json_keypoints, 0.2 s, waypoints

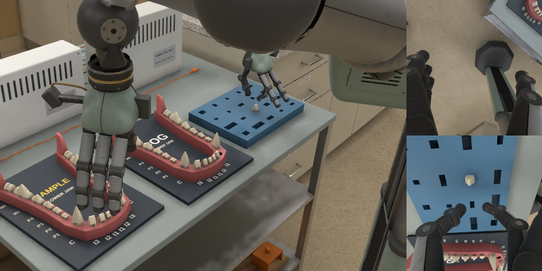R 275 -546 107, -1 0 -100, -87 49 1, 25, tips 0 -22 145, 23 102 130, 0 20 147, -23 101 131. L 424 317 403, 0 0 -100, 0 -100 0, 126, tips 0 76 145, 23 -74 147, 0 -74 147, -23 -74 147. Base. Camera 203 929 882, 13 -83 -54, -98 -18 5
{"right": {"points": [275.6, -546.5, 227.5, 294.0, -557.1, 107.3, 255.0, -535.3, 107.7], "thumb": [0.0, -22.0, 145.1], "index": [23.0, 102.3, 129.5], "middle": [0.0, 20.4, 147.0], "ring": [-23.0, 100.9, 130.7]}, "left": {"points": [424.6, 316.6, 522.9, 424.4, 243.5, 402.8, 424.3, 389.6, 402.9], "thumb": [0.0, 75.7, 144.9], "index": [23.0, -74.0, 146.6], "middle": [0.0, -74.0, 146.6], "ring": [-23.0, -74.0, 146.6]}, "base": [0.0, 0.0, 0.000]}

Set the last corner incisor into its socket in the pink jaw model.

{"right": {"points": [268.9, -573.2, 207.4, 287.6, -585.0, 87.4, 248.9, -562.4, 87.5], "thumb": [0.0, -22.1, 145.1], "index": [23.0, 102.3, 129.7], "middle": [0.0, 20.6, 146.9], "ring": [-23.0, 103.2, 128.5]}, "left": {"points": [424.8, 316.4, 522.8, 424.7, 243.4, 402.8, 424.5, 389.5, 402.9]}, "base": [0.0, -0.1, 0.000]}
